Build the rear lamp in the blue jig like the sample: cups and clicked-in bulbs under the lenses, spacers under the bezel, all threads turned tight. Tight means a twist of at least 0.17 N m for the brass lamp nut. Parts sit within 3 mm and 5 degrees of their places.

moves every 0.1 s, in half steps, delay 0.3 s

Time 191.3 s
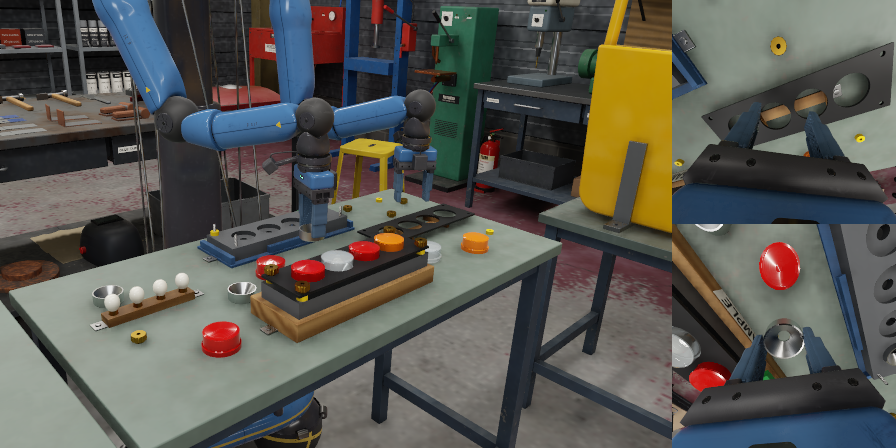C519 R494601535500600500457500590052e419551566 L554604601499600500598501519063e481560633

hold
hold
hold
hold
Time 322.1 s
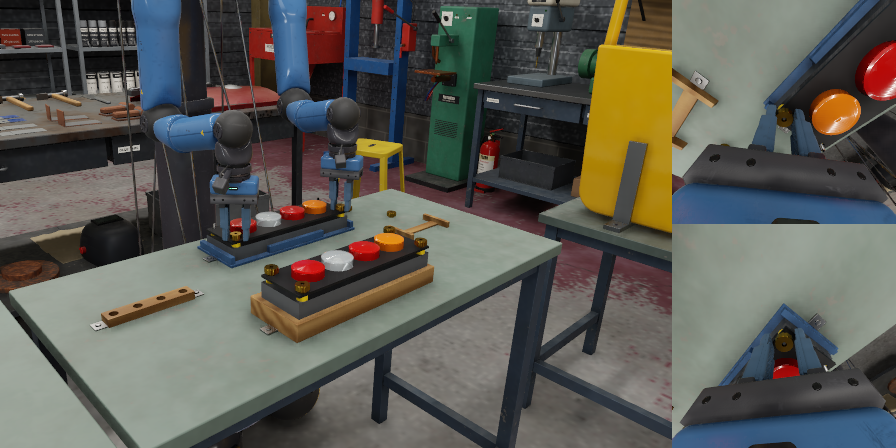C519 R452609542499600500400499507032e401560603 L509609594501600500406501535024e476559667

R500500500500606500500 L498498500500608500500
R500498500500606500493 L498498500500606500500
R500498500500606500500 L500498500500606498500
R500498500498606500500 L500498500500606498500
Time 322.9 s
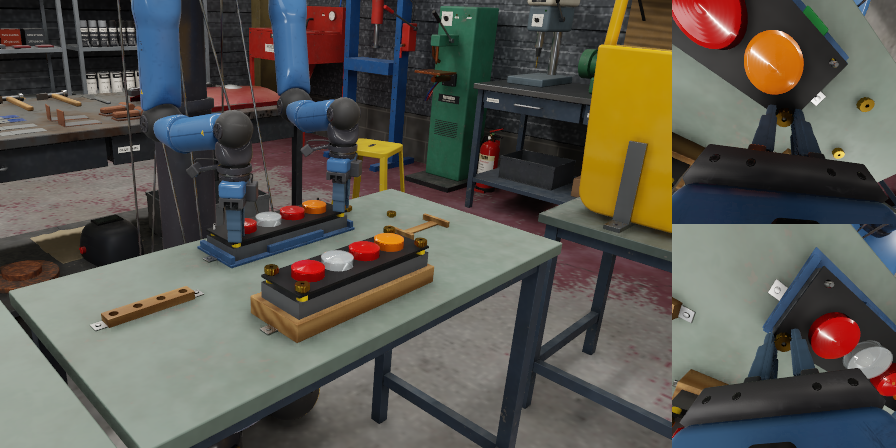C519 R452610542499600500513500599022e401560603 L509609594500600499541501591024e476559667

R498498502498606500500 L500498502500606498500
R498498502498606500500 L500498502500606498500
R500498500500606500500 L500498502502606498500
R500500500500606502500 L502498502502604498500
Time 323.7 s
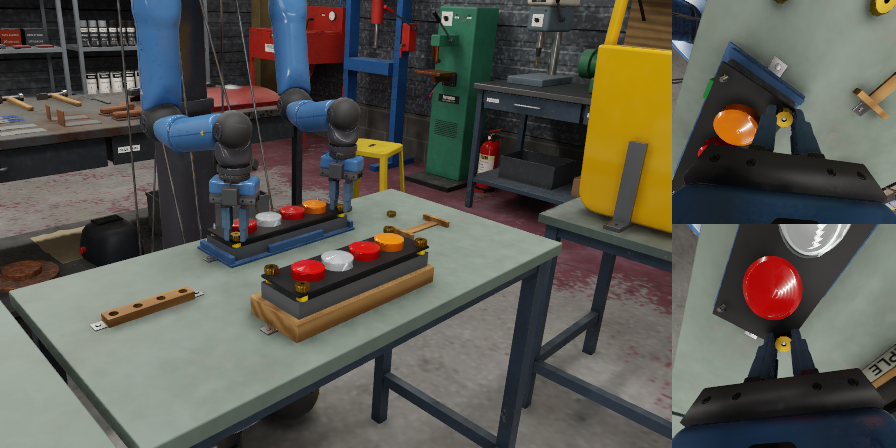C519 R452610542500600500598500481022e401560602 L508609594500600500588500453024e476559667

R500498500500606500500 L502498502500606498500
R500498500500598500500 L502498500500598498500
R500498500500562500500 L500498500500562500500
R500498500498524500500 L500498502500522500500
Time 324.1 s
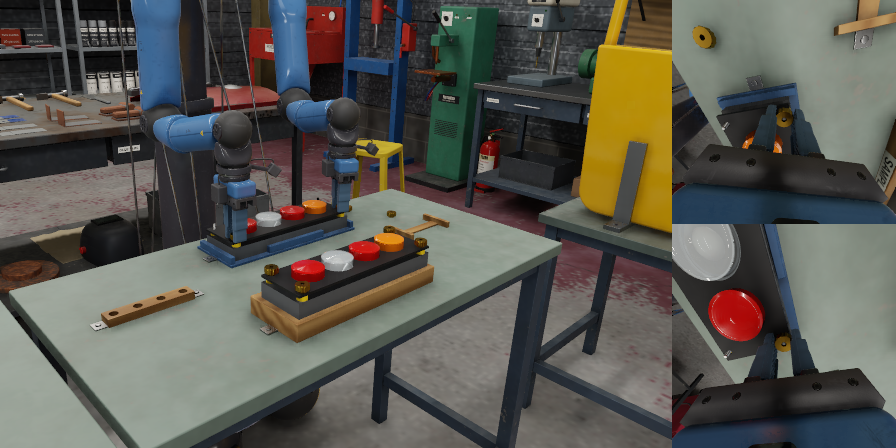C519 R452610542500600500553500415022e401560603 L508609594500600500527500404024e476559667

R500498500498506500490
R500498500500502500500
hold
hold
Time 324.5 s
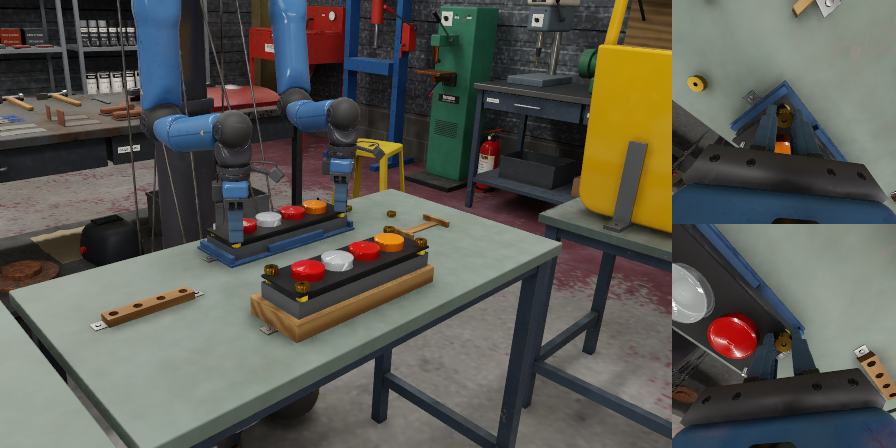C519 R452610542500600500520500402023e401560603 L509609594501600500489500401022e476559667

hold
hold
R500498500500548500500 L500498500500546500500
R500498500500586500500 L500498500500584500500
R500498500500564500500 L500498502500562500500
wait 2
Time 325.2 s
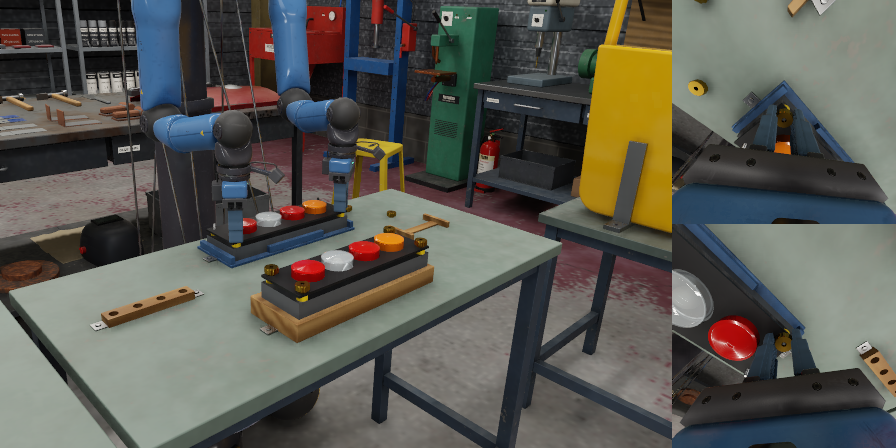C519 R452610543500600500505500400024e401560603 L509609594501600500475500403022e476559667

hold
R500500500498546500500
R500500500498584500500
R498498500500560500500
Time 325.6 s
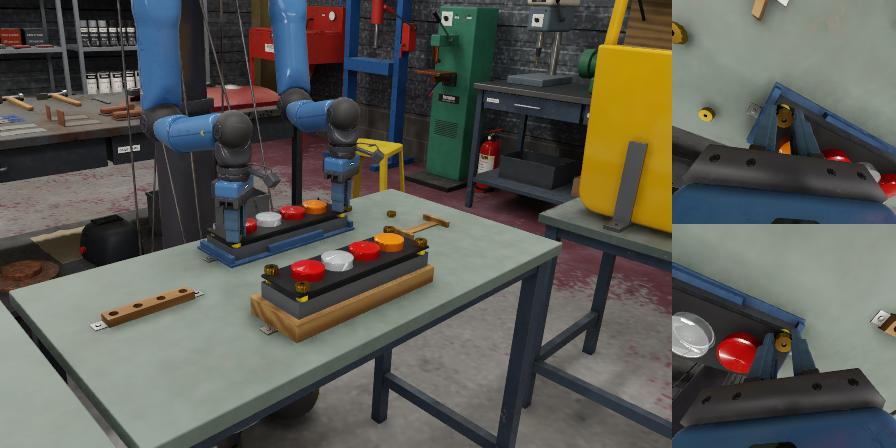C519 R452610542500600500477500403023e401560603 L509609594501600499452500413022e476559667

hold
hold
hold
R500498500500504500510 L500498502500502500510
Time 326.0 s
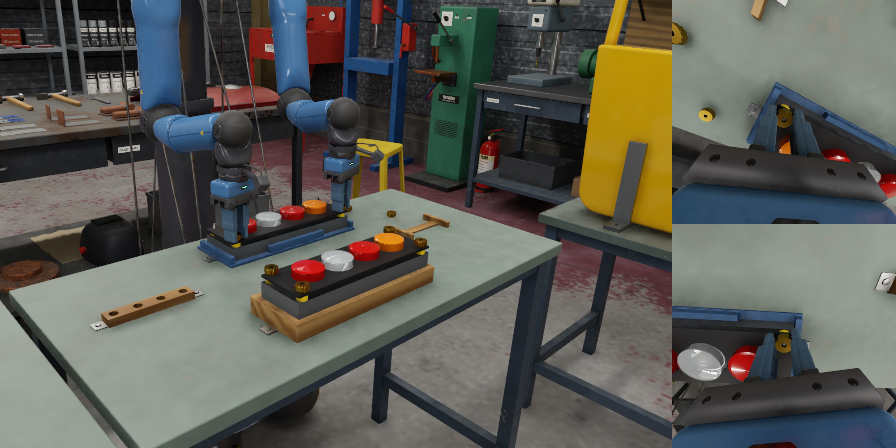C519 R452610542500600500443500418023e401560603 L509609594501600499451500413022e476559667

R500498500500504500509
hold
hold
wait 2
R500492500500492500500 L500492500500492500500
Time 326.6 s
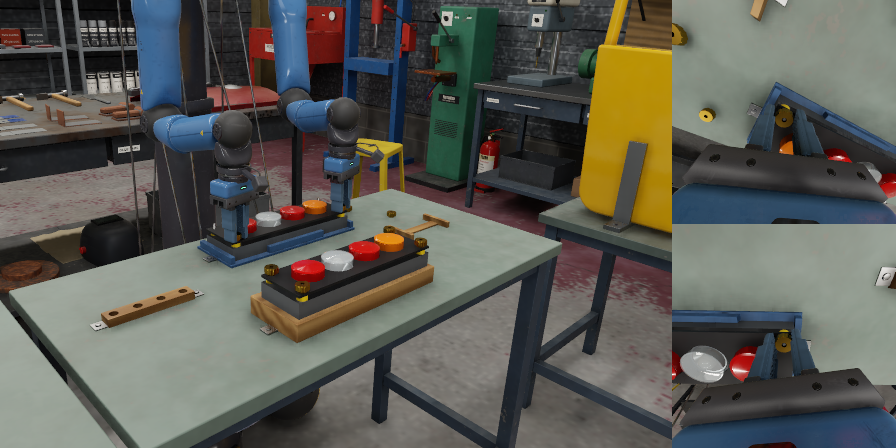C519 R452609542500600500441500419028e401560602 L509609594501600499450500413032e476559667

R500476500500476500500 L500476500500480500500
R506458509500466500500 L509464508500470500500
R517442526500464500500 L525458519500468500500
R532448543500464500500 L541470531500468500508
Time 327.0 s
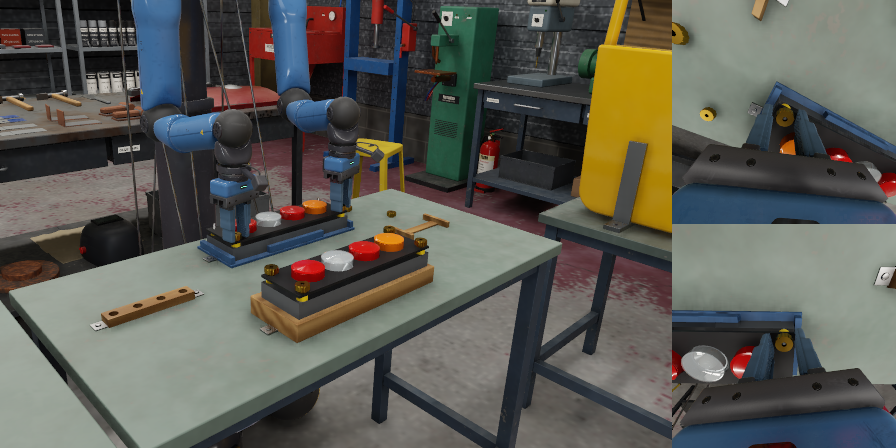C519 R452609542500600500442500418032e401560602 L509609594500600499452500412032e476559667

R545470562500464500500 L555494542500468500500
R553490572500464500500 L560512547502468500500
R555500574502462500500 L560518545500468500500
R555506574502462500500 L561520543500468500500
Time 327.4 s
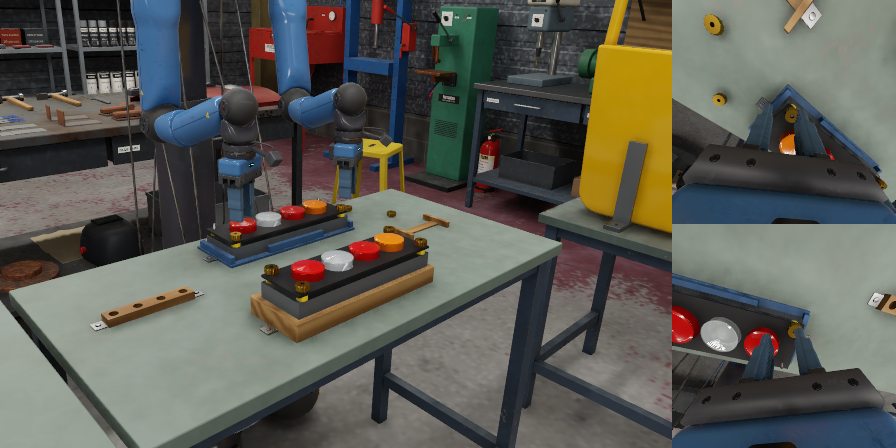C519 R456598548500600500466500406032e401560601 L514601598501600499474500403032e477559668

R555512572500464500500 L560522545500468500500
R555516572500464500500 L559524542500468498500
R555520572502464498500 L558526544500468498500
R545518560502464498500 L552522537500468500500
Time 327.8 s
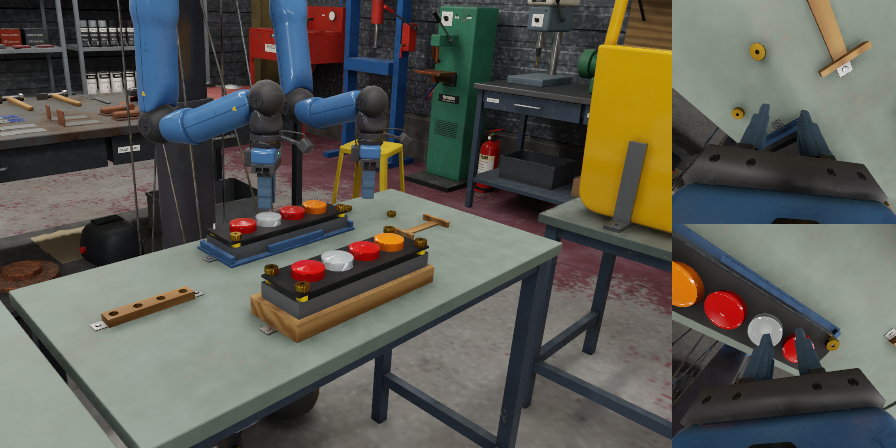C519 R468597564499600500495500400032e400560599 L528605608500600500499500400040e479559671

R532514543502464500500 L537516528500468500500
R520510524502472500500 L523510517500476498500
R507506507
R502502500500498498500
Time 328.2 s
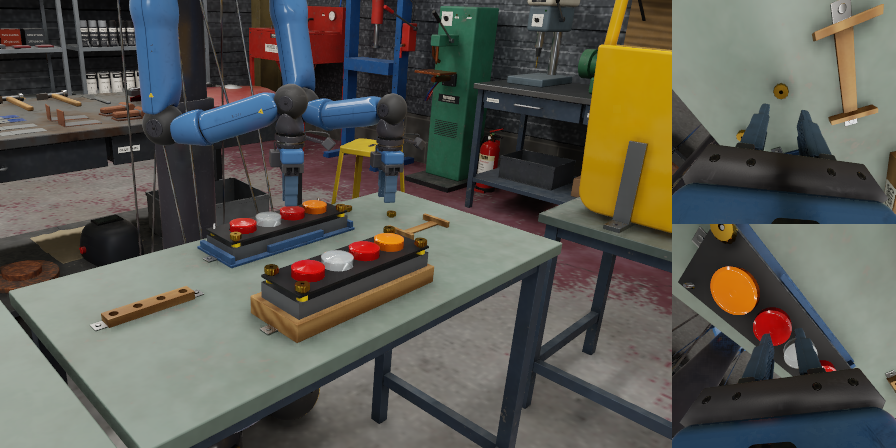C519 R479601579499600499523499403032e404561597 L540610618500600499524499403040e482559672

R500500500 L498498500500500500500
hold
hold
L500520500
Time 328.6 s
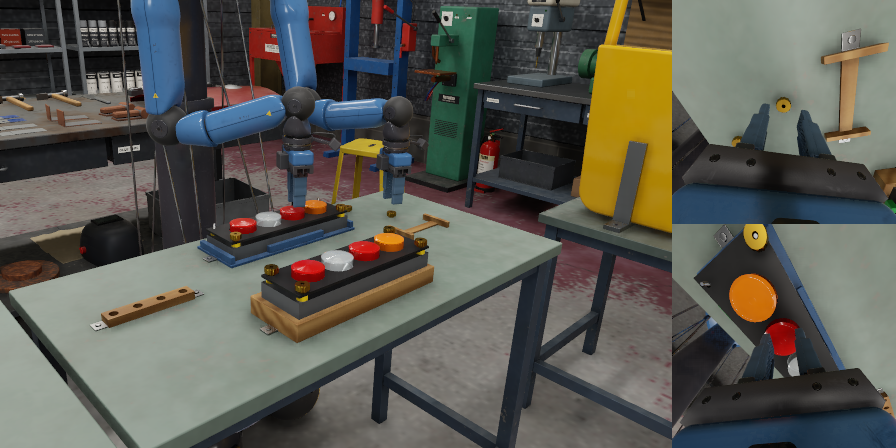C519 R482603582499600500535500406032e406561596 L543611620501600500534499406040e483559672

L500540500
L498542500
L500534500
L500524502
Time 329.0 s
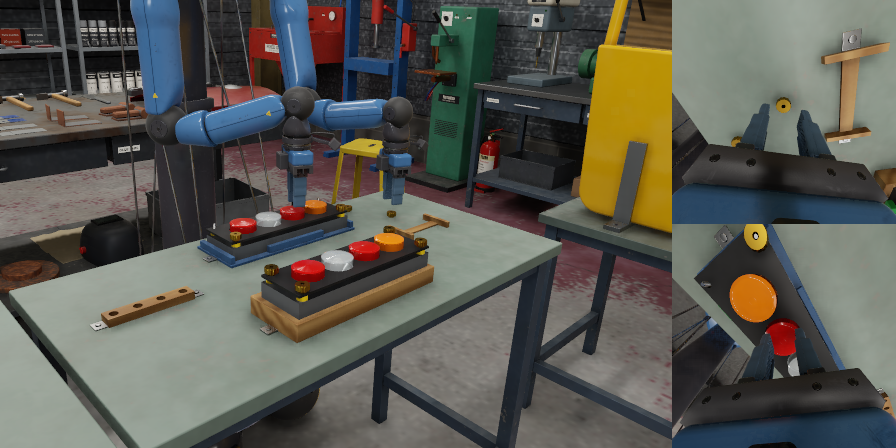C519 R482602582500600500535500406032e405561596 L543613620501600499535499406040e482559672

L500512500500500500477
L500506500
hold
hold
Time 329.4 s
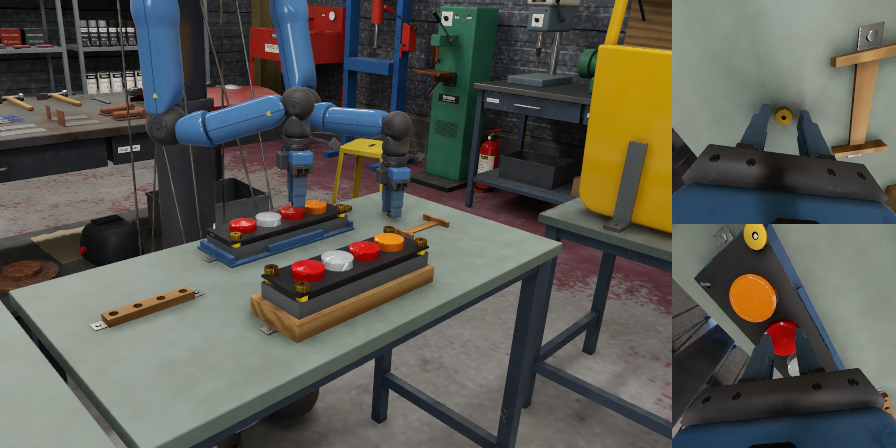C519 R482602582500600500535500406032e405561596 L543621620500600500535500406040e482559672

hold
hold
hold
hold
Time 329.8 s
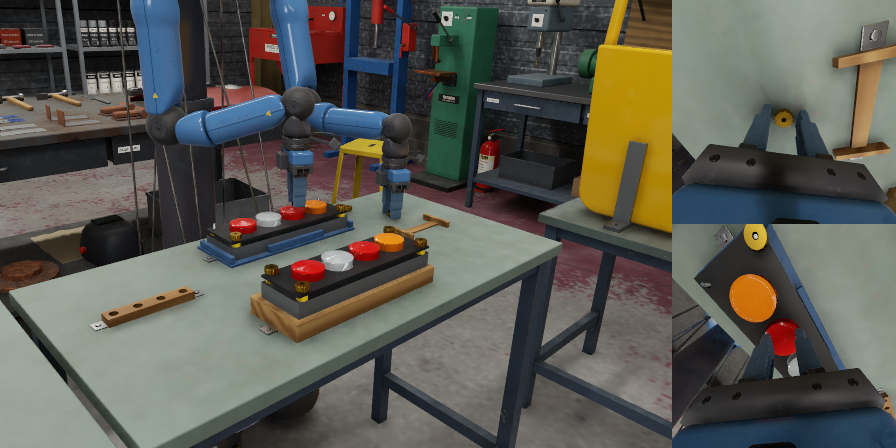C519 R482602582500600500535500406032e405561596 L543622620500600500535499406029e483559672

L500500500500500500493
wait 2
R507498514500486500500 L500484500500500500504
R519496528500472500508 L501468504
R530496545500466500500 L505458515
R538496556500466500500 L509454526
R543496562500468500500 L515460538
